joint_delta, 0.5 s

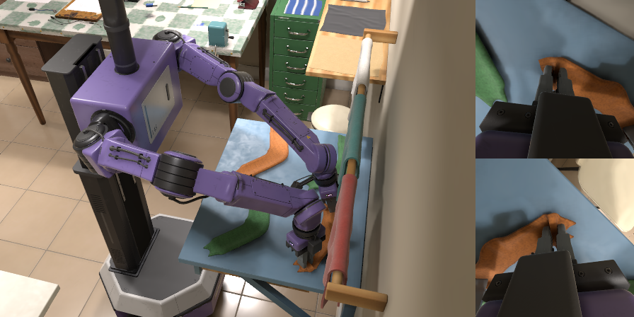R joints 111 24 36 73 -41 -65 90, 613 -247 795, 6 -6 -100, -65 -76 0, 12. L joints 90 -24 30 20 -23 -74 73, 664 -38 798, 26 7 -96, 24 -97 0, 12. Torso joints 681. Base. Camera 648 -963 1865, -21 69 -70, 97 26 -3

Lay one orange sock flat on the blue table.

R501501499501501501503489 L518508496536495522506489 B500500500
